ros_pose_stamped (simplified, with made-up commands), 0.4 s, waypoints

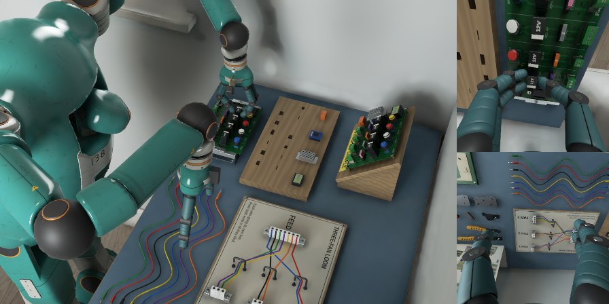R 401 -179 262, 0 0 -100, 0 100 0, 126, tips 0 -75 146, 12 74 147, -12 74 147. L 361 407 55, 10 1 -100, -99 4 -9, 16, tips 0 16 144, 12 -17 146, -12 -18 147. Base. Camera 654 -1151 1357, -14 72 -68, 97 24 5
right_pose: {position: {x: 0.4006, y: -0.1794, z: 0.2624}, orientation: {x: 0.000, y: 1.000, z: 0.001, w: 0.000}}
right_gripper: {position: 0.1261}
right_thumb: {thumb_x: 0.0000, thumb_y: -0.0749, thumb_z: 0.1456}
right_index: {index_x: 0.0115, index_y: 0.0736, index_z: 0.1467}
right_middle: {middle_x: -0.0115, middle_y: 0.0736, middle_z: 0.1467}
left_pose: {position: {x: 0.3611, y: 0.4068, z: 0.0548}, orientation: {x: -0.693, y: 0.719, z: -0.030, w: 0.037}}
left_gripper: {position: 0.0158}
left_thumb: {thumb_x: 0.0000, thumb_y: 0.0156, thumb_z: 0.1437}
left_index: {index_x: 0.0115, index_y: -0.0169, index_z: 0.1463}
left_middle: {middle_x: -0.0115, middle_y: -0.0177, middle_z: 0.1467}
base: {forward: 0.0000, left: 0.0000, turn_left: 0.000}

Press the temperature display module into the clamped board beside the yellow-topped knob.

right_pose: {position: {x: 0.4007, y: -0.1794, z: 0.2617}, orientation: {x: 0.000, y: 1.000, z: 0.001, w: 0.000}}
left_pose: {position: {x: 0.3607, y: 0.4063, z: 0.0605}, orientation: {x: -0.693, y: 0.720, z: -0.029, w: 0.037}}
left_gripper: {position: 0.0212}
left_thumb: {thumb_x: 0.0000, thumb_y: 0.0198, thumb_z: 0.1455}
left_index: {index_x: 0.0115, index_y: -0.0182, index_z: 0.1463}
left_middle: {middle_x: -0.0115, middle_y: -0.0179, middle_z: 0.1467}
base: {forward: -0.0001, left: 0.0000, turn_left: 0.000}
